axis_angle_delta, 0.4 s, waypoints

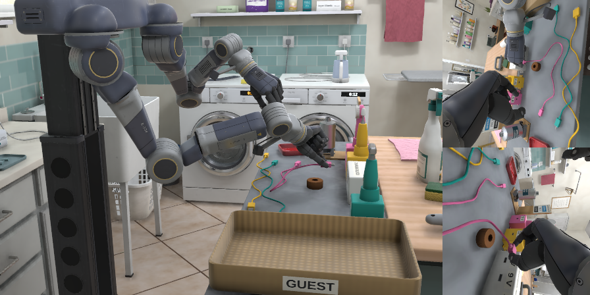R 567 146 80, 66 17 -74, -11 99 12, 6, tips 14 31 124, 16 60 125, 6 45 63, -10 43 56, -22 42 51. L 400 271 193, 27 32 -91, -77 64 0, 15, tips 15 -26 124, 15 -68 125, 6 -44 75, -10 -40 66, -21 -39 59. Base. Camera 642 -1280 517, -24 93 -27, 97 24 -2

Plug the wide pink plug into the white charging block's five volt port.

right position: 2.0 0.2 -3.1; rotation: -0.68 0.42 -0.61 2.0; gripper: 0.0; thumb: 0.2 1.3 -0.4; index: 0.2 -1.3 -0.4; middle: 0.0 0.0 0.0; ring: 0.0 -0.1 0.0; little: 0.0 0.0 0.0
left position: 0.0 0.0 0.0; rotation: 1.00 0.09 -0.02 0.1; gripper: 1.4; thumb: 0.0 0.0 0.0; index: 0.1 0.0 0.0; middle: 0.0 0.0 0.0; ring: 0.0 0.0 0.0; little: 0.0 0.0 0.0
base: 0.0 0.0 0.0
